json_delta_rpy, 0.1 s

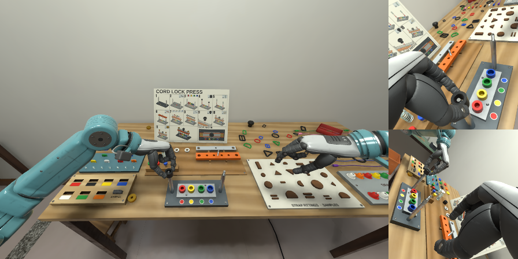R 441 -270 202, 15 35 -93, 37 85 38, 26, tips 15 19 124, 15 75 125, 6 44 74. L 467 84 142, -25 -29 -92, -77 64 1, 11, tips 15 -28 124, 16 -62 126, 6 -45 62. Base. Head 0 35. Camera 198 0 499, 81 0 -58, 0 -100 0

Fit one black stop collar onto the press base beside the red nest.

{"left": {"position": {"x": 0.0, "y": -0.1, "z": -13.0}, "grip": 0.00}}
